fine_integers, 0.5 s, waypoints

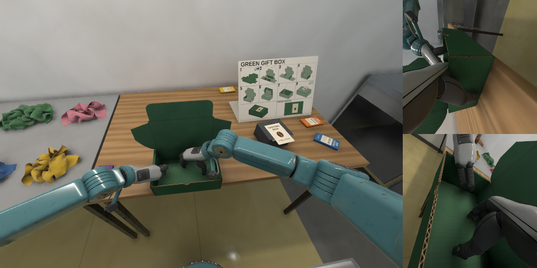R 483 -28 797, 0 2 -100, 55 83 2, 71, tips 15 1 124, 21 86 126, 4 88 125. L 491 122 807, 65 1 -76, -1 100 0, 12, tips 15 -43 124, 21 -69 124, 5 -70 125. Base. Head -8 47. Camera 146 -12 1360, 68 -10 -73, -15 -99 0
48316,-2843,79663,-9033,-30063,-273,7097,1508,116,12380,2116,8601,12572,433,8825,12482,49125,12175,80702,-149,24278,39,1195,1481,-4272,12406,2102,-6936,12380,458,-6998,12452,0,0,0,-1477,8205

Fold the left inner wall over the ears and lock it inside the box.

48164,-3081,78166,-8993,-30072,-220,6801,1521,544,12462,2122,8816,12580,428,8859,12500,49166,11703,81313,216,24207,-114,7563,1489,-327,12411,2107,-9721,12605,453,-9677,12578,4,-4,-1,-1469,8204
